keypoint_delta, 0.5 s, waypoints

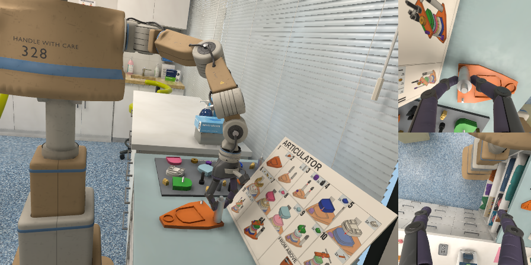R -553 85 677, 0 100 0, 94 0 33, 126, tips 0 -74 146, 0 74 147. L 128 441 729, 0 100 0, -83 0 -55, 20, tips 0 18 146, 0 -18 147. Base. Camera 509, 5 30 95, 99 -15 0

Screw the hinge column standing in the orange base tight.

R500500500500500500500500500 L500500500491500495507500506t500505500i500495500 B500500500
